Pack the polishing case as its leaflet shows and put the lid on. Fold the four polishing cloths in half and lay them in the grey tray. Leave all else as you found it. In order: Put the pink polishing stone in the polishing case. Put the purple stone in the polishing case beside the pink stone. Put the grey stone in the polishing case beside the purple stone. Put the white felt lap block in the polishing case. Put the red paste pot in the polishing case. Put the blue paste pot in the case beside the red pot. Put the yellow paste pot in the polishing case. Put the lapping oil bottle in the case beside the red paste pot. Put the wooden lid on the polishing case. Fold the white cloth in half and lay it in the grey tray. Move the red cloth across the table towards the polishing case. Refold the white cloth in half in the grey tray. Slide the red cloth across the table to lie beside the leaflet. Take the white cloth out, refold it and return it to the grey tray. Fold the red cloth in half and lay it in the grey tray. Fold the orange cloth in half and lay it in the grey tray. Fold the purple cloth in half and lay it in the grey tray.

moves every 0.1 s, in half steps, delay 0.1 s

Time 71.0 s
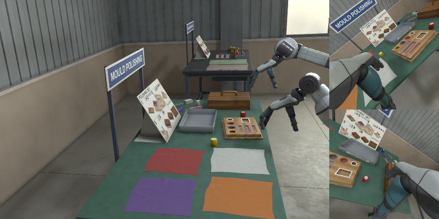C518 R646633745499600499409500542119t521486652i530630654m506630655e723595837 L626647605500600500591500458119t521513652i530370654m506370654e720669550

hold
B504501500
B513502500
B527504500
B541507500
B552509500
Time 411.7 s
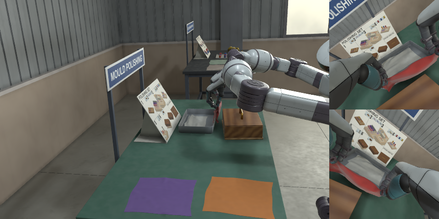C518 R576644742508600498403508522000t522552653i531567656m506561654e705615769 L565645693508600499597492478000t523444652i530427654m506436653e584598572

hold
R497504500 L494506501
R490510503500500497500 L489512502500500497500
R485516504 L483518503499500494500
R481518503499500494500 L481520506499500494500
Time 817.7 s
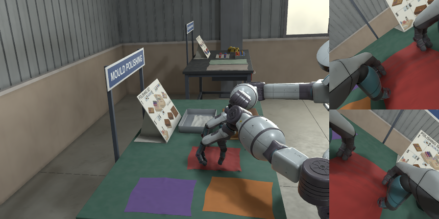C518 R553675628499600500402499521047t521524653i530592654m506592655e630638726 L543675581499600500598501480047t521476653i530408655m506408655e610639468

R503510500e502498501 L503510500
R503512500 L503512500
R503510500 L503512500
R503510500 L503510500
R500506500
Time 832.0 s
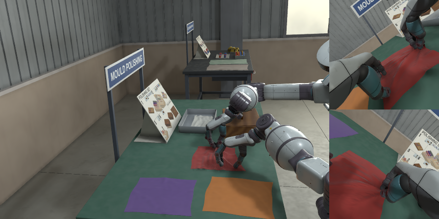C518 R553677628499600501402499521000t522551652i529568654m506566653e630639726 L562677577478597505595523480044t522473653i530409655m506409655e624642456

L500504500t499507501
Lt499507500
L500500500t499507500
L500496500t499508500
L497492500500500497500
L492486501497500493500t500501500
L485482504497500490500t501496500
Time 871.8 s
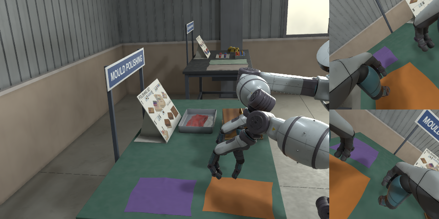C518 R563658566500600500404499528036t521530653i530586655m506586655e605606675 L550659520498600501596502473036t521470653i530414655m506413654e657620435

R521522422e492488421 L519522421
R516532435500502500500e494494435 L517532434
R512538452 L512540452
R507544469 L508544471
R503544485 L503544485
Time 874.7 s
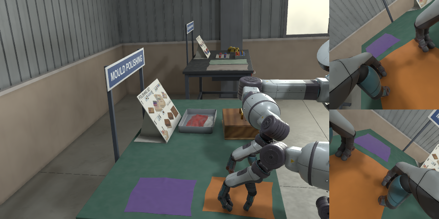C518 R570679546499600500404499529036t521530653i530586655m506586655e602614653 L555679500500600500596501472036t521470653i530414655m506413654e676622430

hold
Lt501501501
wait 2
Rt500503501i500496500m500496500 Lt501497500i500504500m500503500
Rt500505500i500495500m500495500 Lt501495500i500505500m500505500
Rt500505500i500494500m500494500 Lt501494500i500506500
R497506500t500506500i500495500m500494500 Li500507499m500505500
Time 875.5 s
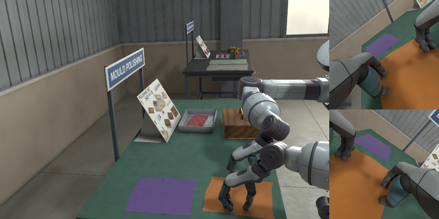C518 R570679546500600500404500528030t521532654i530582655m506582655e602614653 L555679500500600500596500472031t521468654i530415655m506417654e676622430

Ri500495500m500494500 Lt500494499i500507499m500505500
Rt500507500i500494500m500494500 Lt500494500i500506500m500505500
Rt500508499i500494500m500494500 Lm500505500
Rt500509499i500494500m500494500 Lt500493499i500504500m500505500
Rt500510499i500494500m500494500 Lt501491499i500505500m500505500
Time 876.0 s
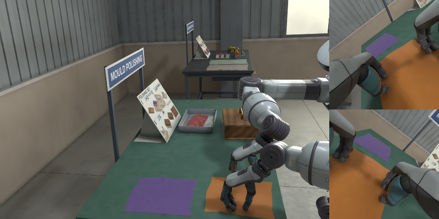C518 R570678546500600500404500528018t521535654i530574655m506573655e602614653 L556678500500600500596500472020t521465654i530425655m506425654e676622430

Ri500494500m500494500 Li500505500m500505500
Rt500509499i500494500m500494500 Lt501491499i500505500m500505500
Rt500509499i500493500m500494500 Lt500491499i500506500m500505500
R496506502500500503500t500509499i500493499m500494499 Lt500491499i500506500m500505500
Rt500510499 Lt500491499i500506500m500505500
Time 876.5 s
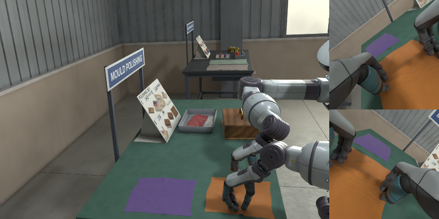C518 R570678546500600500404500528002t521542654i530565655m506564655e602614653 L556678500500600500596500472007t521460654i530432655m506433655e676622430

Rt500509499 Lt500490499i500507499m500505500
Rt500509499m500499500 Lt500489499m500505500
R494508501t500510499 Lt500489499
Rt501514496i500493498m500497499 Lt501488498
R494508501t502523492i499487495m500495497 Lt501484495i500506498m500503498
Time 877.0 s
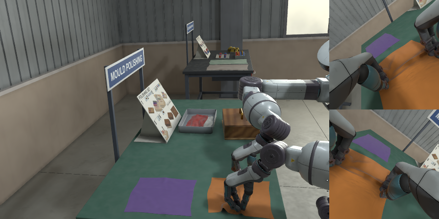C518 R570678546499600500404499528000t521547655i530562655m506560654e602614654 L556678500500600500596500472000t521455655i530439654m506439655e676622430

Rt503529488i499482492m501493496 Lt502475491i499512495m500506497
Lt503470488i498517493m501507496
hold
Ri503483493 Lt504473489i498516493
Rm500494497
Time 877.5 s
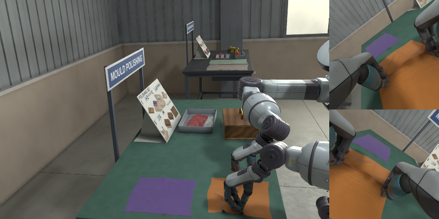C518 R570678546499600500404499528000t519550654i525562654m506559653e602614653 L556679500500600500596500472000t521449653i533441654m507443653e676622430

hold
Rt502501499i505503500m499506501 Li495514494
hold
Ri504503500
Rt503514495i500491497m500495499
Rt504523492i499483495m501490497
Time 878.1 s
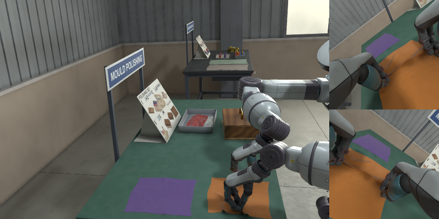C518 R570679546499600500404499528000t520549653i530565654m505564654e602614653 L556679500500600500596500472000t521448653i534442654m507443653e676622430

Rt504525490i499482493m501490496
Ri498483493
Rt504524491
Rt504524491
Ri499484493
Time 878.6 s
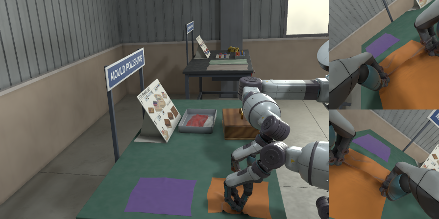C518 R570679546499600500404499528000t518553652i529561654m505560654e602614653 L556679500500600500596500472000t521448653i534442654m507443653e676622430

hold
hold
Ri494490495m502492496
hold
hold
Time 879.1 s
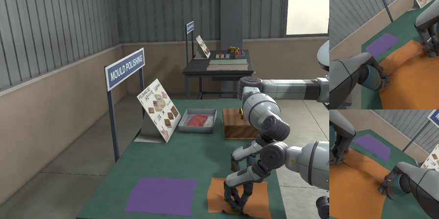C518 R570679546499600500404499528000t519556652i534557653m505561654e602614653 L556679500500600500596500472000t521448653i534442654m507443653e676622430

Ri496488495
R498502499i496487494
R498498499 L497502500
R496494499 L497496500
R496486499i499485493 L497488500
R497480500 L500480500
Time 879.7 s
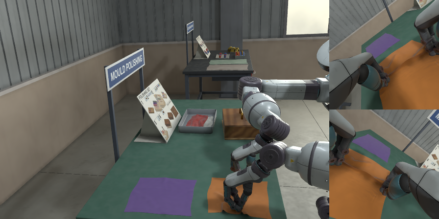C518 R569678546499600500404499529000t517557652i529560654m505563655e602614653 L555678500500600500596500472000t521448653i534442654m507443653e676622430

R500478500 L500478500
R500480500 L501480498i495513494
R498484499501500498500 L500484500
R498490499t505495501i503505501m500502499 L500490500
R500496500 Lt501500500i498495501m499493502
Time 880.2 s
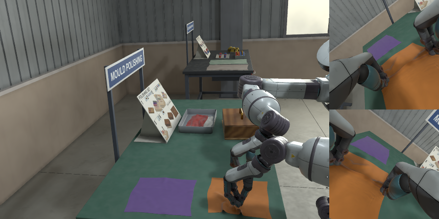C518 R569673546499600500404499529000t516556652i528560654m505563656e602612653 L555673500500600500596500472000t520448653i531440654m507442653e677622430

Rt504494501i503505501m500502500
Rt503497501i501502501 Li499498500
Rt502497500i501502501 Lt501498499i500501499m500497501
hold
Rm500499500 Lt501499500
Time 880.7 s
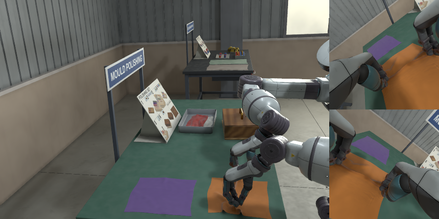C518 R569673546499600501404499528000t518553651i531564655m505566655e602611653 L555673500500600500596500472000t520448653i530435655m506436655e676622430

Lt502498499m500501499
Rm500499499
hold
Rt502501500
Rt501495501i500504500m500504500 Lt501503500i500497500m500496501
Rt501482502i501514501m499511501 Lt501515501i501484502m500486501
R497500500t501472502i501526501m500523501 Lt501525501i501477501m500481501
Rt501476500i499521500m501517499 Lt500523500i500480500m500479500
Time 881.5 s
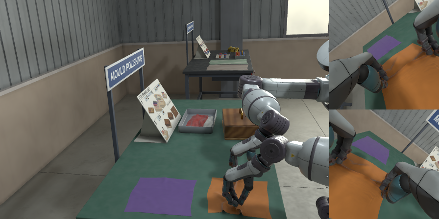C518 R569673546499600501404499528003t519546652i532569655m505570655e602611653 L555673500500600500596500472002t520453653i531430655m506431654e676622430

Rt501486500i498515499m501516499 Lt500514500i499487499m500485500
Rt501495500
Rm500505500 Lt501501500i499498499
Lt501500500
Rt501501500i499499500
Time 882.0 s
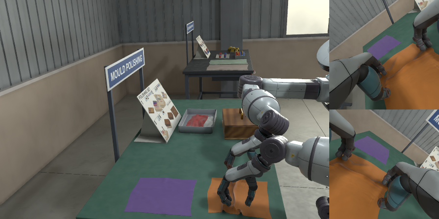C518 R569673546499600501404499528050t521523653i530593655m505593654e602611653 L555673500500600500596500472046t521475653i530409654m506409655e676622430

hold
R500502500
hold
R497502500 L500502500
R494502501
R494502501 L500504500
R494502501
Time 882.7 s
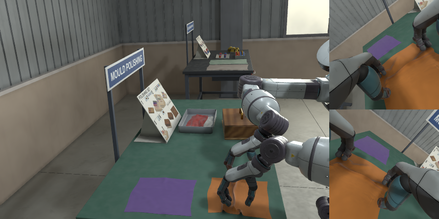C518 R568673546499600501404499528048t521524653i530592655m505593654e602612653 L555674500500600500596500472046t521475653i530409654m506409655e676622430

R494502501 L501504498
R496504502
R496504502
L500502500
R497500500
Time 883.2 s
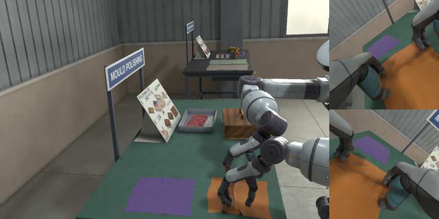C518 R567674546499600501404499528048t521524653i530592655m505593654e602612654 L556674500500600500596500472046t521475653i530409654m506409655e677622430

hold
hold
hold
R499504502 L500504500
R497510500e500498500 L500510500
R497516500 L500514500
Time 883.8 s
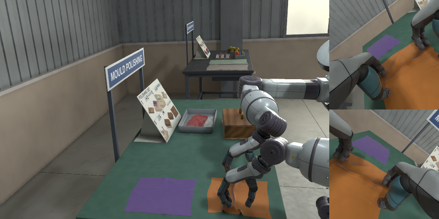C518 R567675546499600501404499528048t521524653i530592655m505593654e602612654 L556675500500600500596500472046t521475653i530409654m506409655e677622430

R498516499 L500516500
R500516500 L500514500500500503500
R500512500499500502500 L500512500
L500508500
R500502500
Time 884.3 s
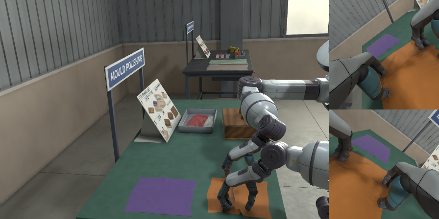C518 R566678546499600500404499528048t521524653i530592655m505593654e602614654 L555678500499600500596501472046t521475653i530409654m506409655e677622429

hold
hold
R500502500
R500504500 L500504500
R500506500 L500506500
L500508500
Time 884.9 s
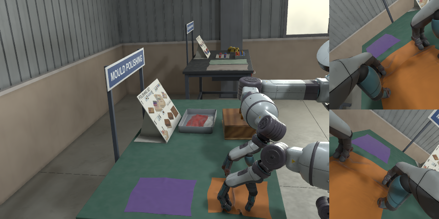C518 R566679546499600500404499529048t521524653i530592655m505593654e602614654 L555679500499600500596501472046t521475653i530409654m506409655e677622429

R500506500
hold
L500506500
Rt500499501
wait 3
R497508500t500501500i500497500m500498500 L497506500t501499500i500501500m500502500
R494508501t500505500i500494500m500495500 L494506501t500495500i500504500m500505500
R493508503i500494500 L492506501m500505500
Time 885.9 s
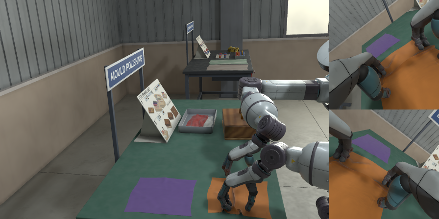C518 R566679546499600500404499528046t521524654i530591655m505592654e602614654 L555679500499600500596501472045t521475653i530410654m506410655e677622429

R490508503t500506500i500494500m500495500 L492506501i500504500m500505500
R490508503t500507499i500493499m500495500 L490506500t500499500i500504501m500505500
R489508502t500508499i500494500m500495500 L489508502m500505500
R490508503i500494500m500495500 L489508502i500505500m500506500
R489508505i500495500m500495500 L492508501i500507500m500506500
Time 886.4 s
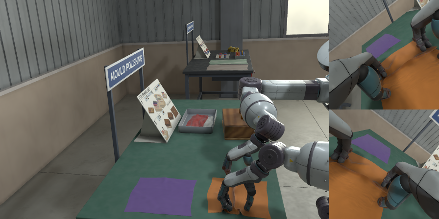C518 R565679547499600500404500528036t521526654i529581655m505583654e602615654 L554679500499600500596501472041t520478654i530416655m506418655e675622430

R489508505t500507500i500494500m500495500 L490506500i500507500m500506500
R488508504t500508500i500494500m500495500 L490506500i500506500m500506500
R489508502t500509499i500494500m500495500 L489508502i500507500m500506500
R488508504t501512499i500494500m500495500 L490508500i500507500m500506500
R488508504t501511499i500494500m500495500 L489508502i500507499m500506499
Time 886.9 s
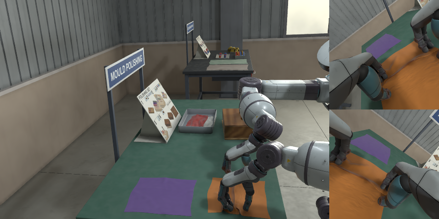C518 R563678547500600500404500528025t521528654i529572655m505575655e602615655 L553679501499600500596501472032t520479654i530426655m506428655e674622430

Ri500494500m500495500 L492508501i500508499m500506499
R490508503t500509499i500493499m500495500 L492508501i500507500m500505500
R490508503t500510499i500493499m500495500 L489506502i500505500m500504500
Rt500510499m500495500 Lt501494499i500506499m500505500
R494508501t500509499m500494499 Lt501486498m500501499
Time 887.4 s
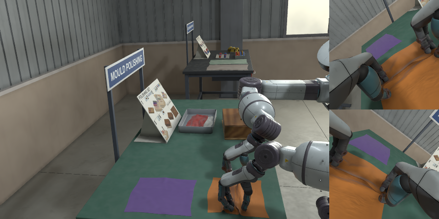C518 R562678548499600500404499528009t521536654i529562655m505568655e602615655 L551679501499600500596501472023t520479654i530436655m506436654e672622430

Rt501509499m500494499 Lt502477497i500509497m500503498
Rt501510499m500495500 Lt503470494i499513494m501505497
Rt501509499 Lt502474494i499514494m501507497
Rt501510499 L498504499t502482495m501507498
Rt500510499 Lt502482495m500505499
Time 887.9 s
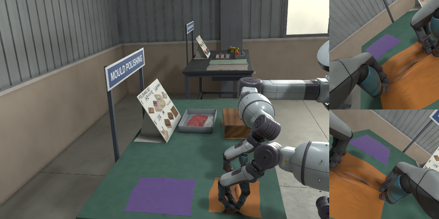C518 R562678548499600500404499528000t521541654i529560654m505561655e602615655 L551679501499600500596501472000t521460652i530444653m507443651e672622431

Rt500511499 Lt502482494
Rt500512498 Lt502481494
Rt501512498 Lt502481494
Rt501515496i500495498m501497498
Rt502524492i500489496m501494497
Rt503532488i499484493m501491495 Lt502481494
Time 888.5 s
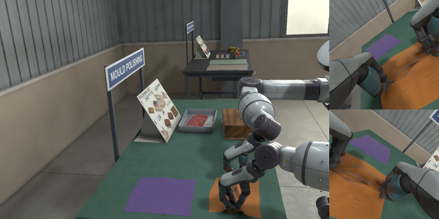C518 R562678548499600500404499528000t521544655i530561654m505562655e602615655 L551679501499600501596501472000t521459652i531444653m506445652e672622430

R496508502 L496504499
R497506500 L496502499
R497504500
L498502499
hold
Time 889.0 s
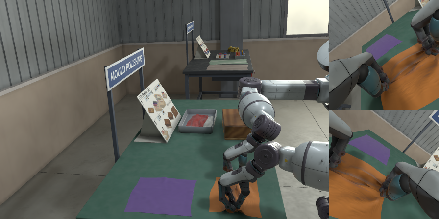C518 R561678548499600500404499528000t520549654i530559654m505560654e602615655 L551679501499600501596501472000t521458652i531444653m506445652e672622431

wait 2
R499502502 L498500499
R499500502 L498498499
R500494500 L497494500
R500490500 L499490502
R501486498 L500486500
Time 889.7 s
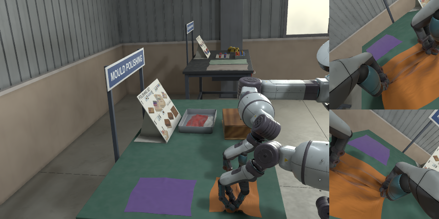C518 R561677548499600500404499529000t519550654i530559654m505560654e602615655 L550678501499600500596501472000t520455651i531446652m506443653e672622430

R503484500e501484498 L501482498t503484495
R504480498 L500480500
R503478500 L500480500
R501480498 L500482500
R500482500 L500480500
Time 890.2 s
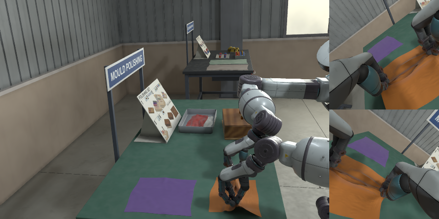C518 R562673548499600500404499528000t519550654i530560654m505560654e602612655 L551673501499600500596501472000t520455651i531445652m506443653e672622430

R501482498 L500480500
R503480500 L499480502
R503480500 L499482502
R503482500 L500482500
R500484500 L500482500
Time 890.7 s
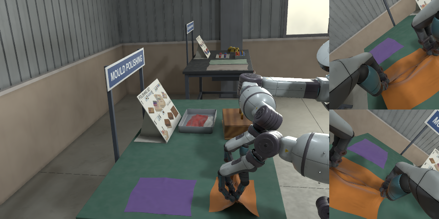C518 R563668547499600500404499529000t519550654i530560654m505560654e602609655 L550668501499600501596501472000t520455651i531445652m506443653e672622431

R500486500 L500484500
R500488500 L500490500
R500492500 L500494500
hold
hold
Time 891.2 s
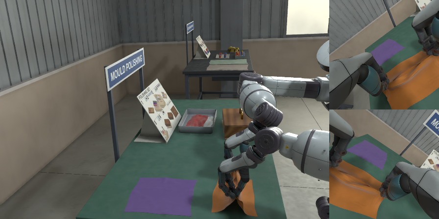C518 R563665547499600500404499528000t519550654i530560654m505560654e602608655 L551665501499600500596502472000t520455651i531445652m506443653e671621431

hold
R500496500 L500496500
R500490500e502488501 L499490502
R499482502 L499482502
R498478503500498500500 L499478504
R498472506 L498472506498498499500
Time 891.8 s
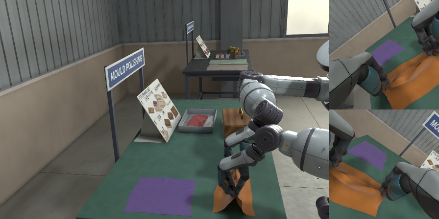C518 R562663547499600500404499528000t519550654i530560654m505560654e603606655 L550663502499600501596501472000t520455651i531445652m506443653e671621431

R496466509 L496466509
R494460513500498500500e505472511 L494460513500498500500
R493456517501496498500e509452519 L493456517500498500500e489498502
R492454526e515436528 L492454526500496500500
R489454536500498500500e515446535 L489456536
